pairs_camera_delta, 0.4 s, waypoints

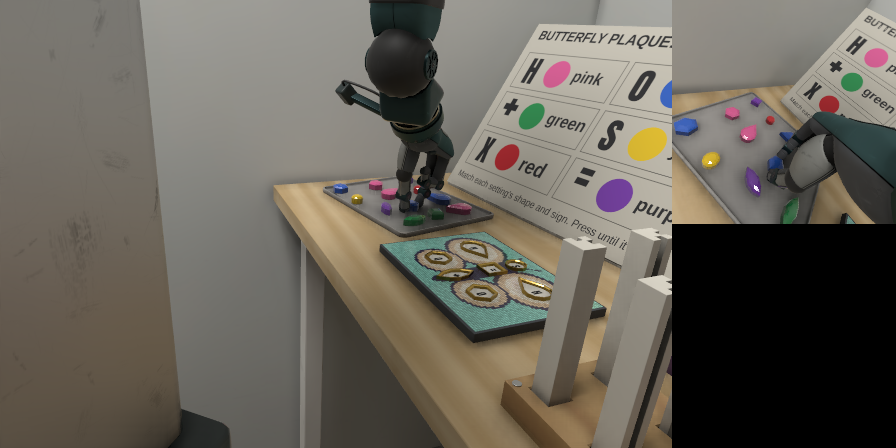R 114 -35 752, -16 85 50, 75 -22 62, 9, tips 15 29 124, 15 61 125, 6 44 67. Base. Camera 262, 3 -93 -37

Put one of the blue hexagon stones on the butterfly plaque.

position x=+2 y=-17 z=-44 rotation rx=+0.3 ry=+2.9 rz=+1.5 grip=-9 thumb thumb_x=+0 thumb_y=+4 thumb_z=-1 index index_x=+1 index_y=-4 index_z=-1 middle middle_x=+0 middle_y=+1 middle_z=-2 | base forward=+0 left=+0 turn_left=+0.0
